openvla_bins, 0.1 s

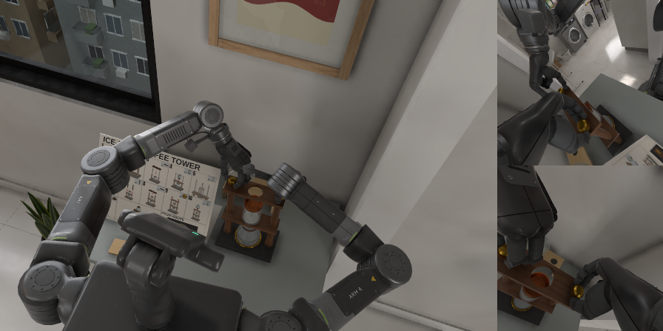R 94 86 1237, -9 64 76, 35 -69 63, 23, tips 15 27 124, 24 64 125, 6 65 126, -10 40 60, -22 39 55. L -48 43 1255, -9 64 76, -84 -46 29, 23, tips 16 -27 125, 24 -65 125, 6 -65 125, -10 -40 59, -21 -40 53. Base. Camera 2037, 9 -64 -76

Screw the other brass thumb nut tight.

128 127 128 131 105 100 69 128 128 128 128 128 128 128 128 128 128 128 128 128 128 128 128 128 128 132 104 100 71 128 129 128 128 127 128 128 126 128 128 128 128 128 128 128 128 128 128
